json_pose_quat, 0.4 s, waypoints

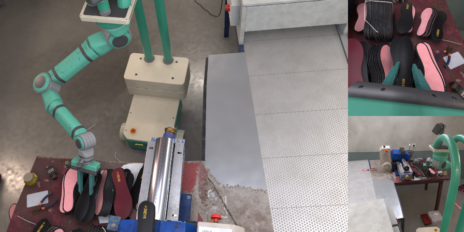R 722 -64 853, 57 -6 -82, -11 -99 0, 44. Camera 1235 614 2582, -49 -17 -86, -18 98 -8
{"arm": {"position": [0.722, -0.064, 0.853], "rotation": [0.017, 0.953, -0.053, 0.299], "gripper": 0.044}}

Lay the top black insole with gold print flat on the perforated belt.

{"arm": {"position": [0.721, -0.058, 0.898], "gripper": 0.036}}
